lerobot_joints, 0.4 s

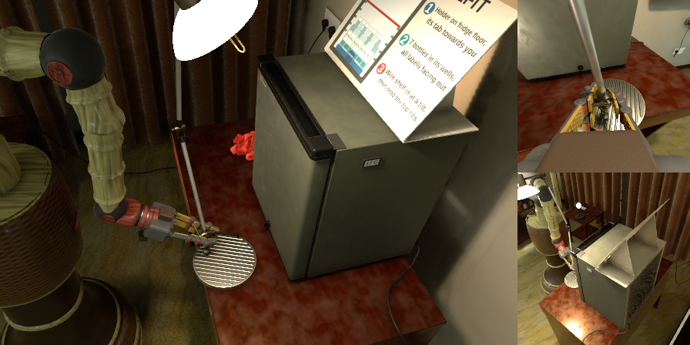R joints 19 30 47 111 -12 -70 -3, 584 -129 853, 88 -9 -47, -10 -100 2, 26. Torso joints 266. Base. Camera 561 -840 1780, 15 71 -69, 98 -17 5
{"j1.pos": 18.7, "j2.pos": 30.4, "j3.pos": 46.7, "j4.pos": 110.9, "j5.pos": -12.0, "j6.pos": -70.0, "j7.pos": -2.9, "grip.pos": 20, "t1.pos": 266.2, "forward.pos": 0.0, "left.pos": 0.0, "turn_left.pos": 0.0}

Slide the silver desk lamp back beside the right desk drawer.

{"j1.pos": 33.6, "j2.pos": 32.4, "j3.pos": 43.0, "j4.pos": 107.3, "j5.pos": -39.5, "j6.pos": -64.0, "j7.pos": -2.2, "grip.pos": 0, "t1.pos": 266.2, "forward.pos": 0.0, "left.pos": 0.0, "turn_left.pos": 0.0}
